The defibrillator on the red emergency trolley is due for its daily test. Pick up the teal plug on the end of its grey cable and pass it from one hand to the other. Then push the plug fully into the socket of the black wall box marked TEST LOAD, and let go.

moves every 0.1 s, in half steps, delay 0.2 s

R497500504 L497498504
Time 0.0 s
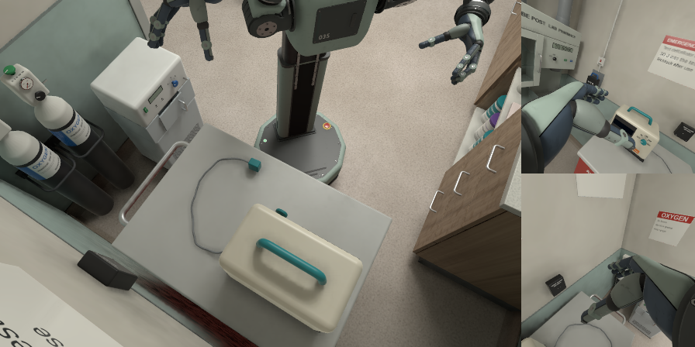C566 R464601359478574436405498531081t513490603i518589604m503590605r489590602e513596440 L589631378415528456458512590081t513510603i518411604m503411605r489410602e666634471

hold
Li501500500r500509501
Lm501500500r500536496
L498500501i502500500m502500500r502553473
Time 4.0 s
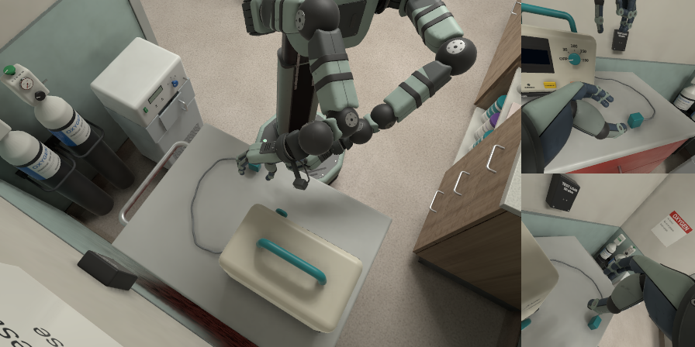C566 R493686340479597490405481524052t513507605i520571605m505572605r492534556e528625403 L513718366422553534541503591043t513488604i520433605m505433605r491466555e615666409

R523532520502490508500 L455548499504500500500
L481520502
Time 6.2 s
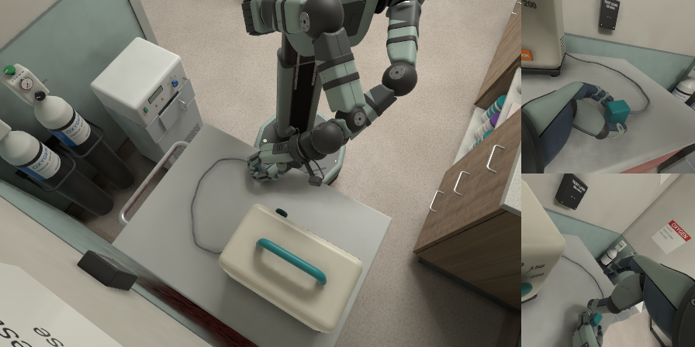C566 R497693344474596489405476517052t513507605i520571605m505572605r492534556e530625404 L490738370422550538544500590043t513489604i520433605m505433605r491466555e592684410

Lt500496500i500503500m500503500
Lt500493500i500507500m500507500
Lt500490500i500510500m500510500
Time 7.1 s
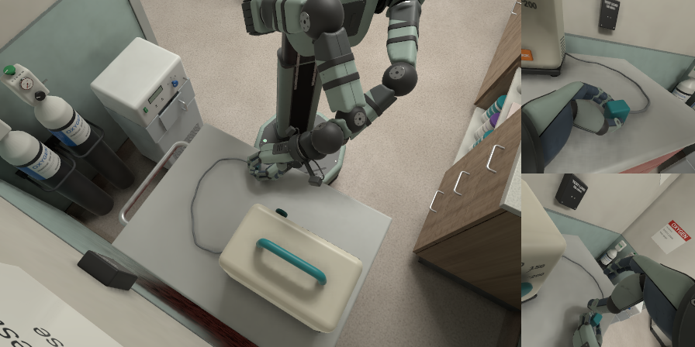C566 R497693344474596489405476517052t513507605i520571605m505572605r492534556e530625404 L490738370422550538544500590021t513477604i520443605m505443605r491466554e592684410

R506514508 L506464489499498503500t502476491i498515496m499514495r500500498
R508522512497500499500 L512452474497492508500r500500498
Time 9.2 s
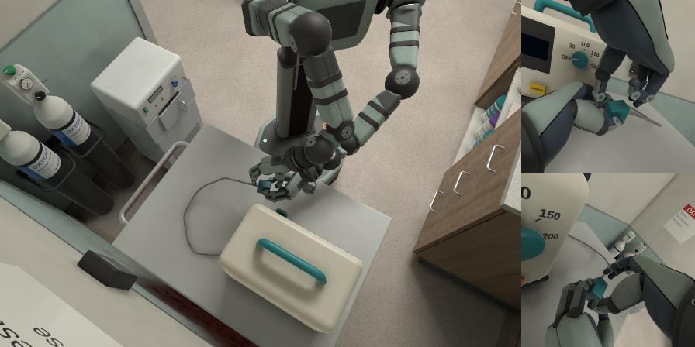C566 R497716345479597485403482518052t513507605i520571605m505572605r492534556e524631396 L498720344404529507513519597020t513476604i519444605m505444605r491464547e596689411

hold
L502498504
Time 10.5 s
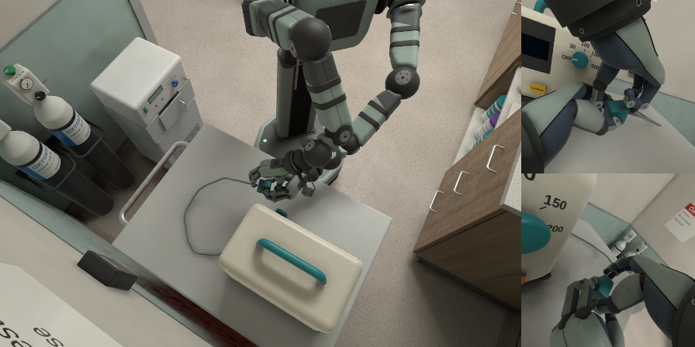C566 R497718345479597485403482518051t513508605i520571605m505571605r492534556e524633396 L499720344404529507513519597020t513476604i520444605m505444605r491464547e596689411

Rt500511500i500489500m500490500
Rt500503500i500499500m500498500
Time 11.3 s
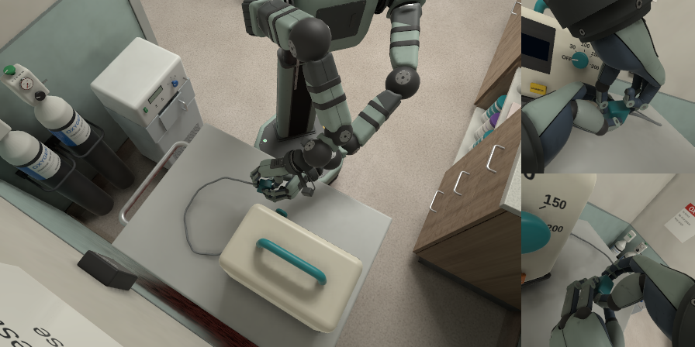C566 R497718345479597485403482518030t513519604i520562605m506562605r492534553e524633396 L499720344404529507513519597020t512477604i520444605m505444605r491464547e596689411

Ri498484496r500500498
Rt502526491i498485496m500486495r500500498
Lt502487496i499507498m500507498
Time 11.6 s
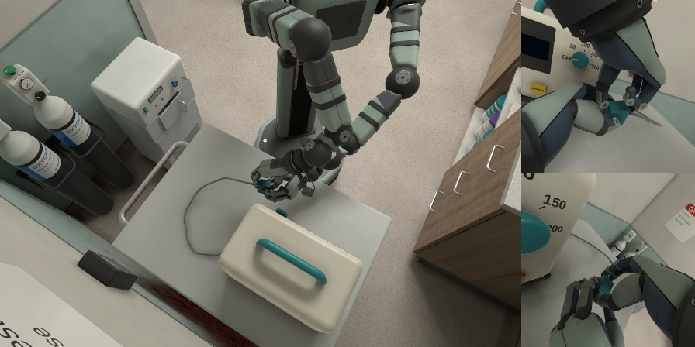C566 R497718345479597485403482519030t513518604i520561605m505561605r492534550e524633396 L499720344404529507513519597020t512477604i520444605m505444605r491464547e596689411

Rr500501498 Lt500501500i500501500m500501500
Li500499500m500499500
hold
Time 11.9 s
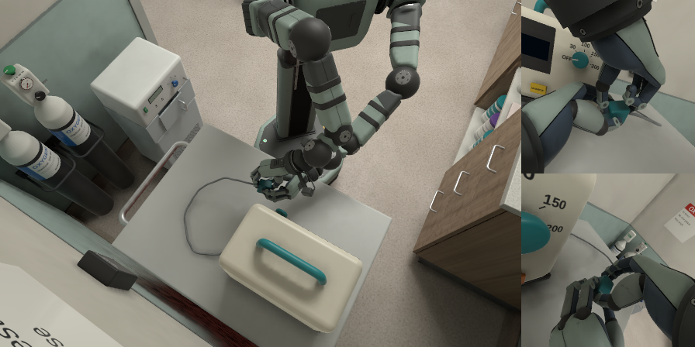C566 R497718345479597485403482519030t513518604i520561605m506561605r492534550e524632396 L499720344404529507513519597021t512478604i520444605m505443605r491464547e596689411

Rr500501499 Lt500499500i500499500m500499500
Lt500501500i500499500m500499500
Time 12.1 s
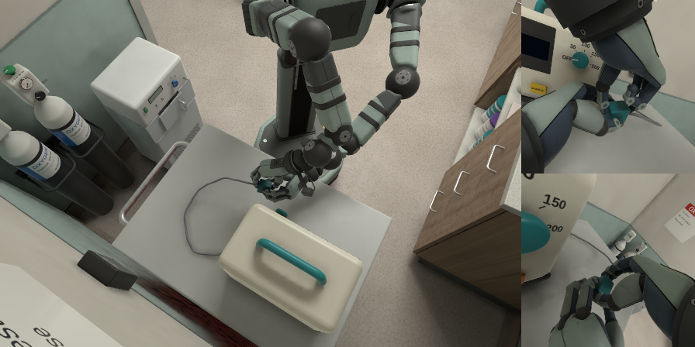C566 R497718345479597485403482518030t513518604i520561605m506561605r492535548e524632396 L499720344404529507513519597024t512479604i520443605m505442605r491464547e596689411

Lt500505500i500495500m500495500
Lt501509500i500491500m500491500r500501504
Lt501511500i500490500m500489500
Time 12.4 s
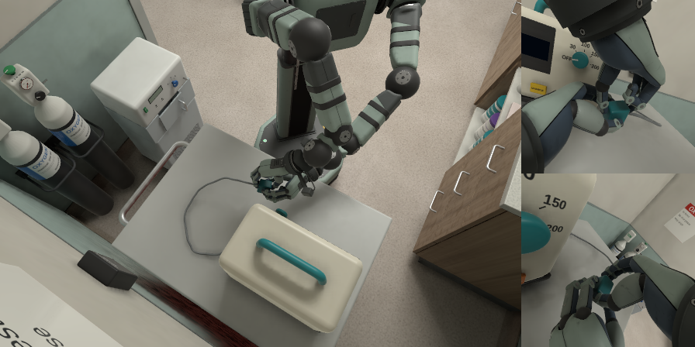C566 R497718345479597485403482518030t513518604i520561605m506561605r491536548e524633396 L499720344404529507513519597026t512480604i520442605m505441605r491464547e596689411

Lm500493500r500500505
Lt500504500r500501505
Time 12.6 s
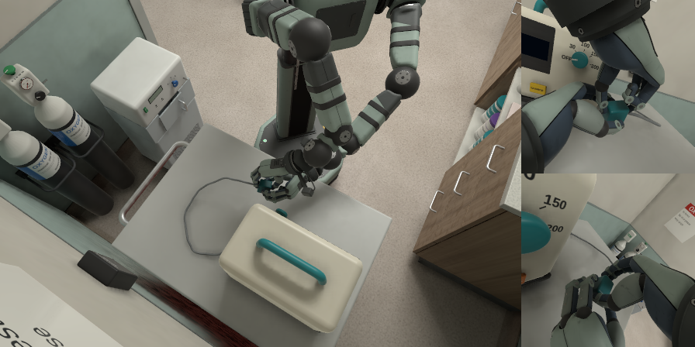C566 R497718345479597485403482518030t513518604i520561605m506561605r491536548e524633396 L499720344404529507513519597037t512485604i520436605m505435605r491465549e596689411

hold
Lr500501503
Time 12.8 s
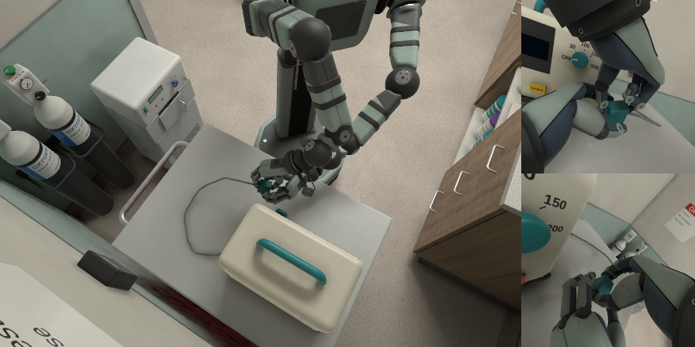C566 R497718345479597485403482518030t513518604i520561605m506561605r491536548e524632396 L499720344404529507513519597047t512490604i520432605m505431605r491465552e596689411

hold
hold
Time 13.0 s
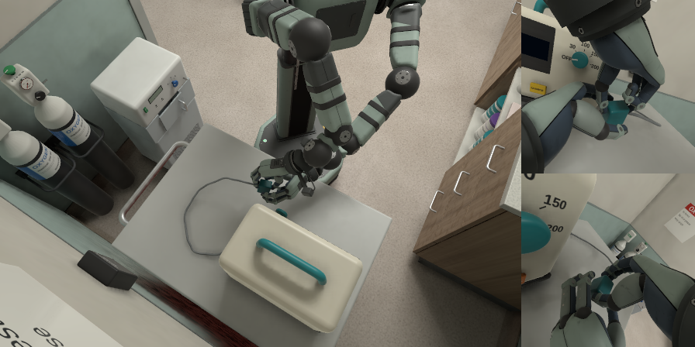C566 R497718345479597485403482518030t513518604i520561605m506561605r491536548e524632396 L499720344404529507513519597048t512491604i520431605m505430605r491466555e596689411

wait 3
R500496504 L519492502
R498494505 L547484500
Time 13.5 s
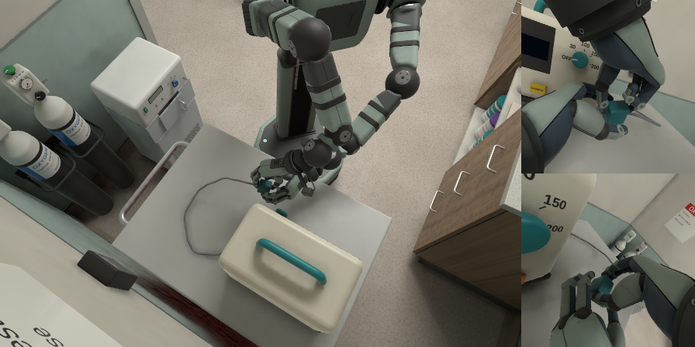C566 R497718345479597485403482519030t513518604i520561605m506561605r491536548e524632396 L499720344404529507513519597048t512491604i520431605m505430605r491466555e596689411

R487484506501498502500 L559480499
R468472508503494505500 L553482500
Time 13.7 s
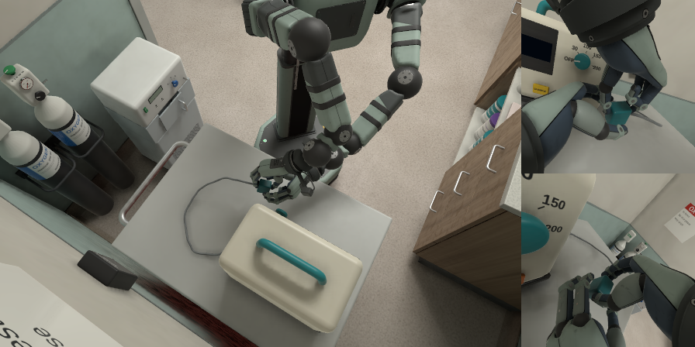C566 R496718345479597485403482519030t513518604i520561605m506561605r491536548e523632396 L503719344404529507512519597048t512491604i520431605m505430605r491466555e601688410

R459466506506488513500 L538486502
R461470503509480520500 L526488503
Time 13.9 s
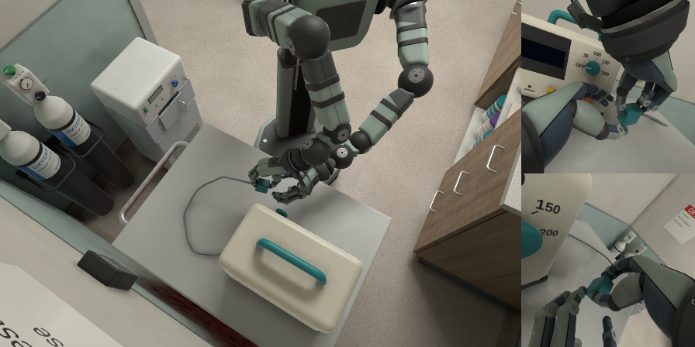C566 R493715345478596486403480516030t513518604i520561605m506561605r491536548e522630397 L509717343404529506512519597048t512491604i520431605m505430605r491466555e606685410

R467476500511476524500 L521492501
R469480499512474525500 L522492501
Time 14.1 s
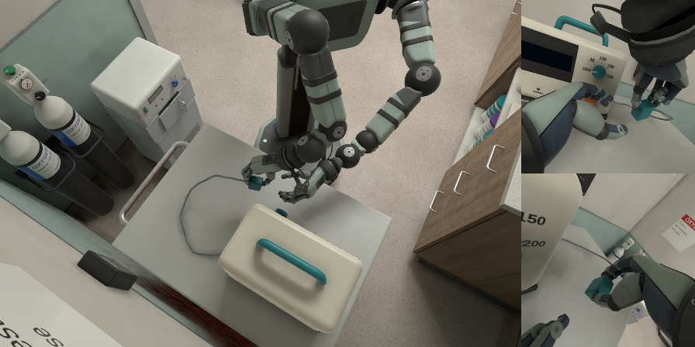C566 R488712346472595487404473509030t513518604i520561605m506561605r491536548e522628398 L512716343404529507513520597048t512491604i520431605m505430605r491466555e609684410

R467480495512474525500 L522492501
R466480494512474525500 L522492501
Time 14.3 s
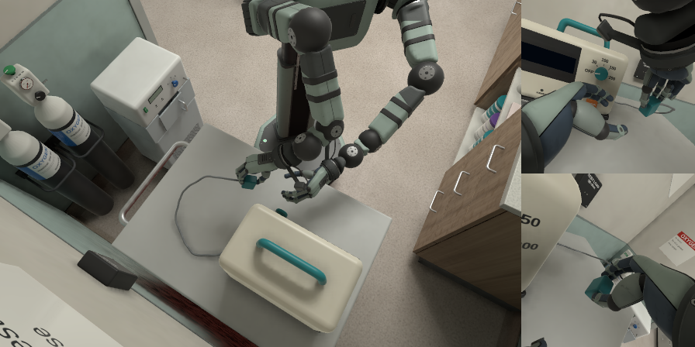C566 R485710345464593489407464498030t513518604i520561605m506561605r491536548e524628399 L514715343404529507513519597048t512491604i520431605m505430605r491466555e611684410

R464480495513474527500 L521492501
R464480493513474527500 L521492501e514504502
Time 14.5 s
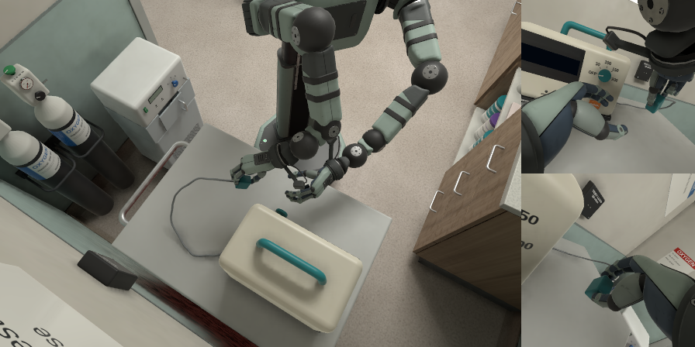C566 R481708344457590489411456487030t513518604i520561605m506561605r491536548e526629399 L517714343404529507513520597048t512491604i520431605m505430605r491466555e613683410

R461480492512474525500 L521492503
R460480490510474526500e489506490 L523492502
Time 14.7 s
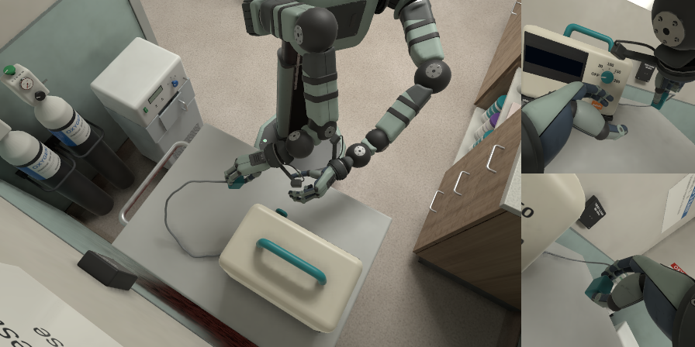C566 R476705343449585489418448476030t513518604i520561605m506561605r491536548e527629399 L519714343404529507513520597048t512491604i520431605m505430605r491466555e615683410

R459480488510474526500e485508487 L522492501
R457482487512474525500 L521492501
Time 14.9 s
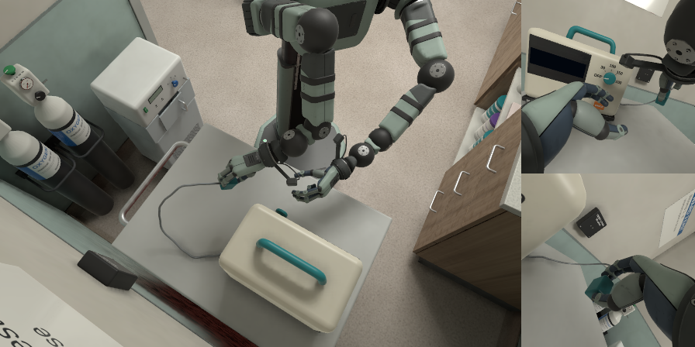C566 R472703342442580487427441466030t513518604i520561605m506561605r491536548e526630399 L521713343404529507513519597048t512491604i520431605m505430605r491466555e617682411

R457482487510474526500 L516492501
R458482486510474526500 L512494501
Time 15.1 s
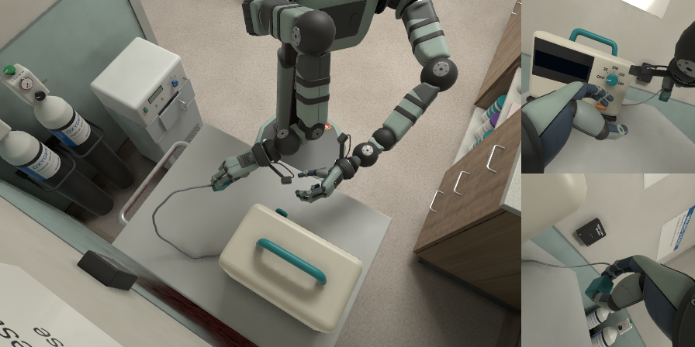C566 R466701340436575485436437456030t513518604i520561605m506561605r491536548e525630398 L524713342404529507513519597048t512491604i520431605m505430605r491466555e619681411

R457484484510474526500 L508496503
R456484485510474526500
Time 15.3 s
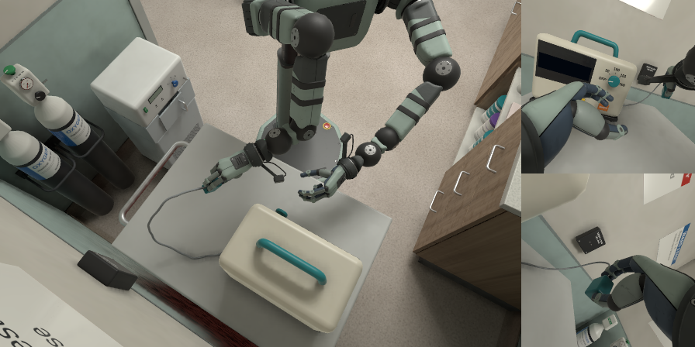C566 R462699338430569481448433447030t513518604i520561605m506561605r491536548e525631397 L525712342404529507513520597048t512491604i520431605m505430605r491466555e620681411

R455484484511474528500
R454486482511476528500
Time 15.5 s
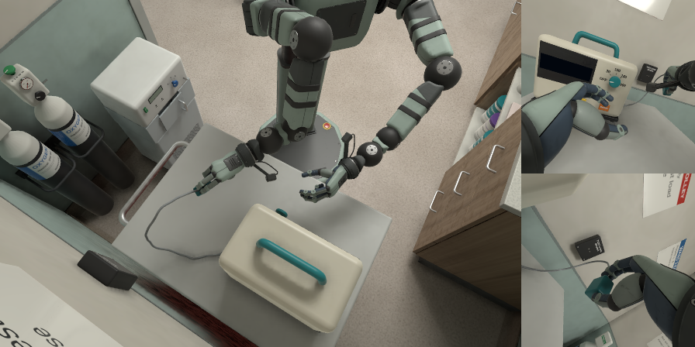C566 R457697336426563477460431440030t513518604i520561605m506561605r491536548e524633395 L525712342404529507513520597048t512491604i520431605m505430605r491466555e620681411

R456486481508476527500
R458486480508474527500
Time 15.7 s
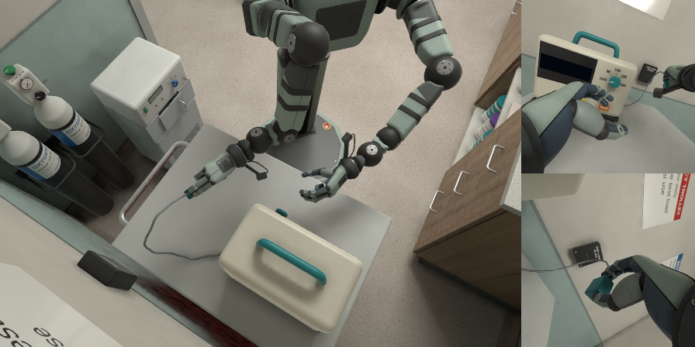C566 R451696333422556472474430434030t513518604i520561605m506561605r491536548e522635393 L525712342404529507513520597048t512491604i520431605m505430605r491466555e620681411

R458486480510474526500
R458486480510476526500
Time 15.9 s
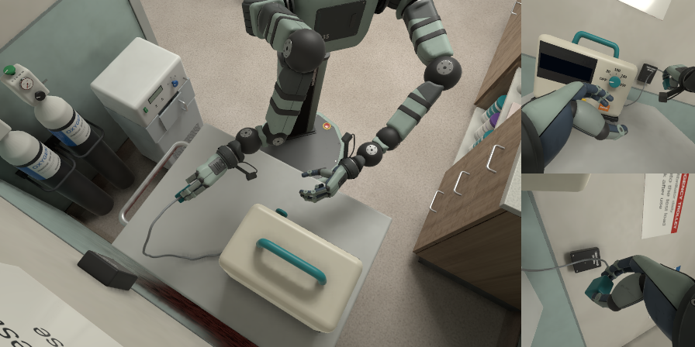C566 R446694331419549466488430429030t513518604i520561605m506561605r491536548e520638391 L525712342404529507513519597048t512491604i520431605m505430605r491466555e620681411

R458488480511476528500
R459490479509474529500
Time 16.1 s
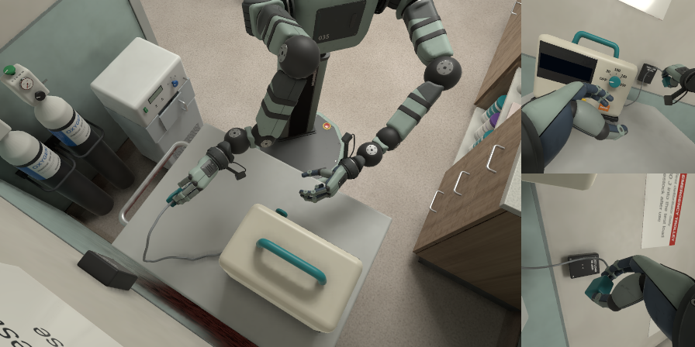C566 R441693328418542461501433426030t513518604i520561605m506561605r491536548e517640389 L525712342404529507513519597048t512491604i520431605m505430605r491466555e620681411

R461492478508474527500
R463492477510476526500
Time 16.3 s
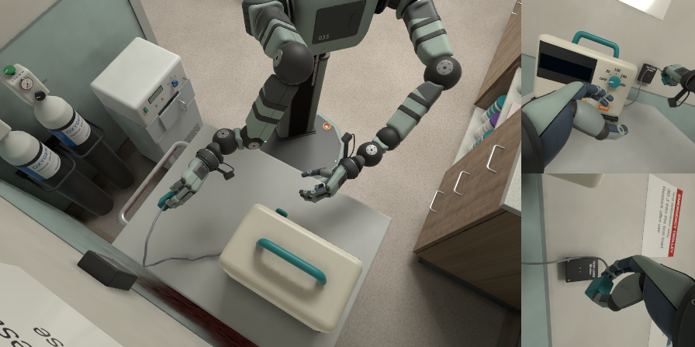C566 R437692325418535454516437424030t513518604i520561605m506561605r491536548e513644387 L525712342404529507513519597048t512491604i520431605m505430605r491466555e620681411

R466492478511476528500
R466494478509476529500
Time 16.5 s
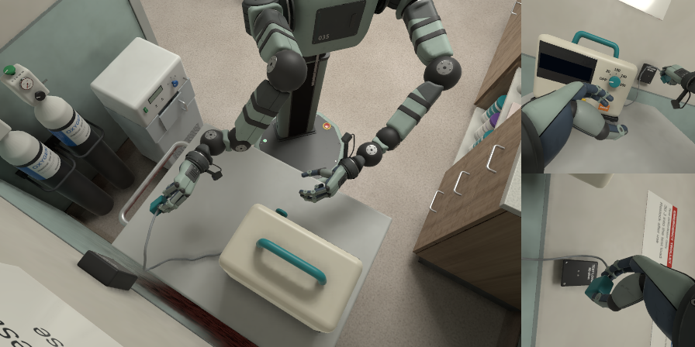C566 R432691322419528448529442424030t513518604i520561605m506561605r491536548e510647386 L525712342404529507513519597048t512491604i520431605m505430605r491466555e620681411

R468496478509476529500
R469498477511478528500
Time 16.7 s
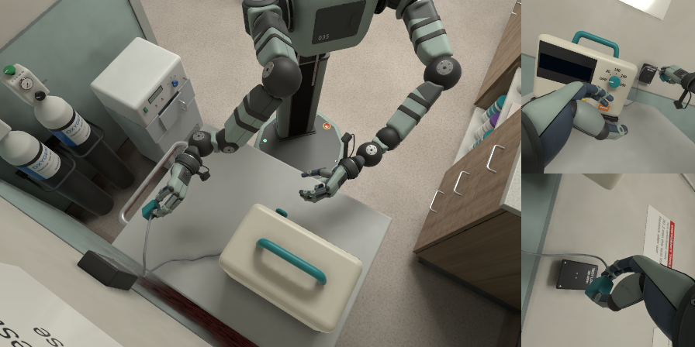C566 R428690319422522442542449425030t513518604i520561605m506561605r491536548e507652384 L525712342404529507513519597048t512491604i520431605m505430605r491466555e620681411

R472498478511478528500t503526491r500501499
R476498478509476529500
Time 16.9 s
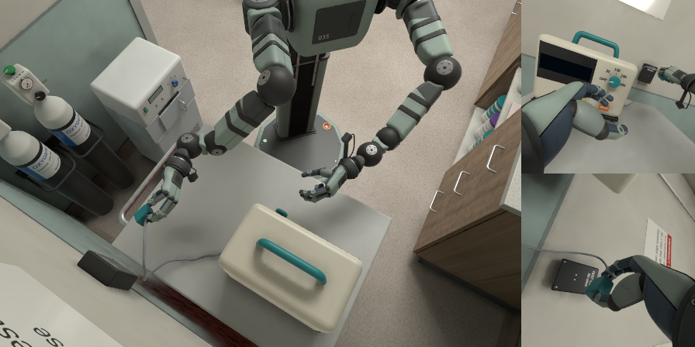C566 R425690316425516436553457427030t513518604i520561605m506561605r491536548e504658383 L525712342404529507513519597048t512491604i520431605m505430605r491466555e620681411

R477500480509476529500
R479502479512478530500
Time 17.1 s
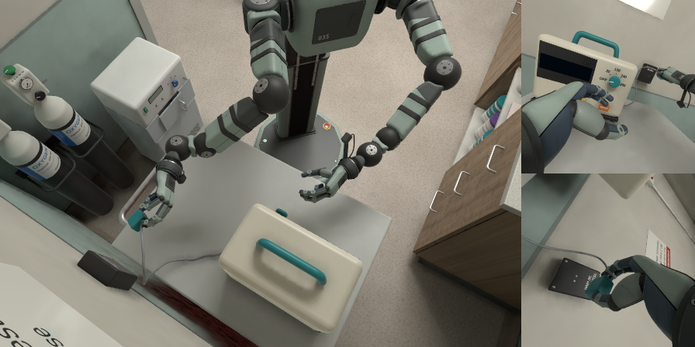C566 R422690313430510430564467431030t513518604i520561605m506561605r491536547e500664382 L525712342404529507513519597048t512491604i520431605m505430605r491466555e620681411

R483504477512478530500
R487506477511478528500
